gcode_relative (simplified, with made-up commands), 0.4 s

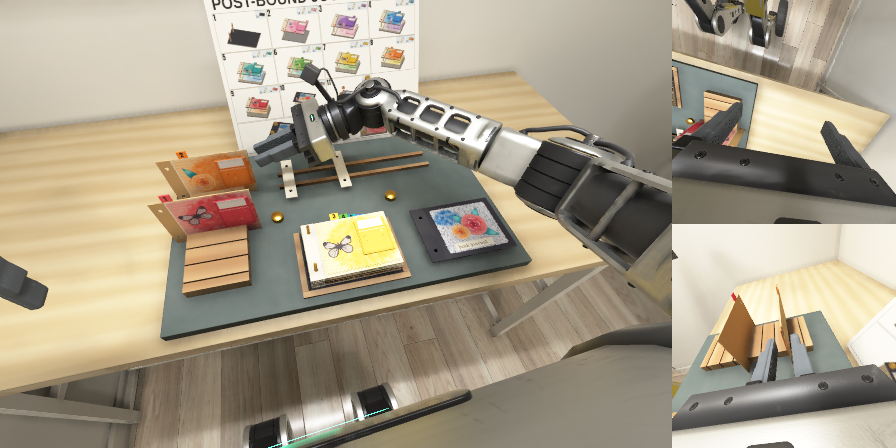R 538 -3 891, 6 94 -34, 100 -6 0, 20. L 280 270 1000, 0 0 -100, 0 100 0, 110. Base. Head -15 54. Camera 110 -19 1247, 56 -15 -81, -26 -96 0

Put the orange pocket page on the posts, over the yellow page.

T1 G91 G1 X1.9 Y31.5 Z-10.9
